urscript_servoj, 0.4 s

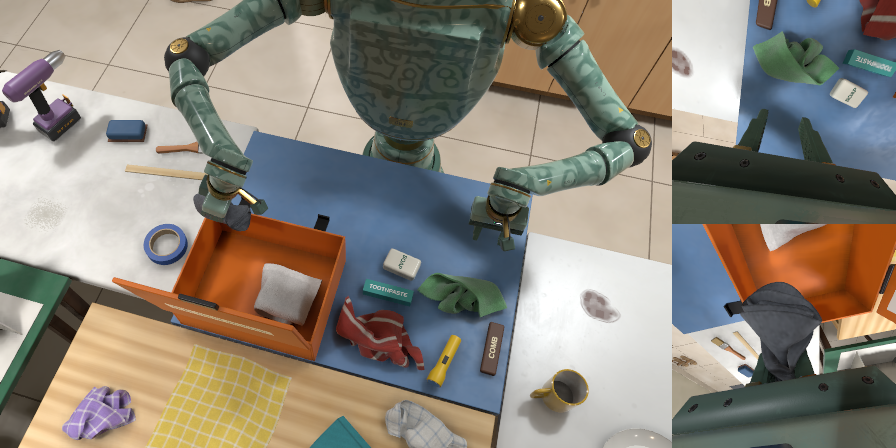R joints 83 46 -81 90 116 -130 -1, 509 -336 251, -1 -31 -95, 100 -2 0, 21. L joints 53 52 -57 117 111 -123 99, 398 252 194, 0 0 -100, 0 -100 0, 44. Torso joints 410. Base. Camera 1058 97 1368, -46 -14 -88, -25 97 -2
servoj([1.4458, 0.8052, -1.4126, 1.5626, 2.0259, -2.2637, -0.0152]) # right
rq_move(207) # right
servoj([0.9324, 0.9142, -0.9954, 2.0448, 1.9429, -2.1502, 1.7245]) # left
rq_move(153) # left
set_torso([0.410])
set_base([0.000, 0.000, 0.0000])

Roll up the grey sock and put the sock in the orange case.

servoj([1.4245, 0.8030, -1.4001, 1.5635, 1.9779, -2.2363, -0.0278]) # right
rq_move(214) # right
set_base([0.000, 0.000, -0.0001])
